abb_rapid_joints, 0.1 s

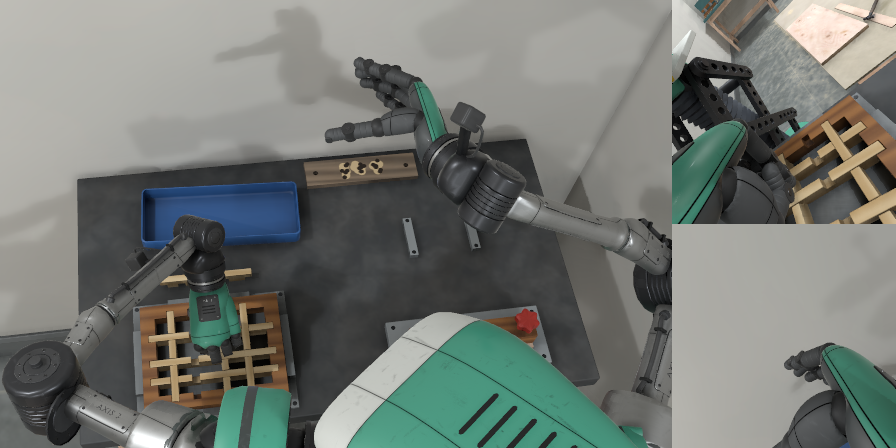R joints 103 24 -58 113 -127 72 -43, 437 125 608, 23 94 -25, 97 -25 -7, 96, tips 15 -12 123, 21 106 124, 4 106 125, -13 107 122, -28 104 102. L joints 49 67 -63 102 101 -105 -134, 313 311 74, -2 -5 -100, 97 22 -3, 0, tips 23 -46 81, 17 -50 125, 6 -44 75, -10 -40 66, -22 -39 61. Torso joints 301. Base. Camera -225 154 1459, 50 -2 -87, 7 -100 6
T_ROB_R: MoveAbsJ [103.1,24.2,-57.6,113.0,-127.1,71.6,-43.1], vmax, fine, tool0;
T_ROB_R: g_MoveTo 96.0;
T_ROB_R: Set_thumb [15.0,-12.0,123.1];
T_ROB_R: Set_index [21.1,105.6,124.2];
T_ROB_R: Set_middle [4.0,106.3,125.3];
T_ROB_R: Set_ring [-12.5,106.7,121.6];
T_ROB_R: Set_little [-28.1,104.4,102.2];
T_ROB_L: MoveAbsJ [49.4,67.2,-62.7,102.4,100.6,-105.1,-133.8], vmax, fine, tool0;
T_ROB_L: g_MoveTo 0.0;
T_ROB_L: Set_thumb [22.6,-45.6,80.9];
T_ROB_L: Set_index [16.8,-49.9,125.2];
T_ROB_L: Set_middle [5.9,-43.6,75.4];
T_ROB_L: Set_ring [-9.8,-40.4,66.5];
T_ROB_L: Set_little [-21.8,-39.1,60.9];
Set_torso [300.8];
Set_base [0.0,0.0,0.0];

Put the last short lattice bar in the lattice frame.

T_ROB_R: MoveAbsJ [103.0,24.3,-57.5,112.9,-127.1,71.5,-43.2], vmax, fine, tool0;
T_ROB_L: MoveAbsJ [51.9,59.1,-63.9,95.8,105.1,-109.7,-127.5], vmax, fine, tool0;
T_ROB_L: Set_thumb [21.7,-44.7,80.7];
T_ROB_L: Set_index [16.7,-48.3,124.9];
T_ROB_L: Set_middle [5.9,-43.4,75.0];
T_ROB_L: Set_ring [-9.7,-40.3,66.7];
T_ROB_L: Set_little [-21.8,-38.8,59.8];
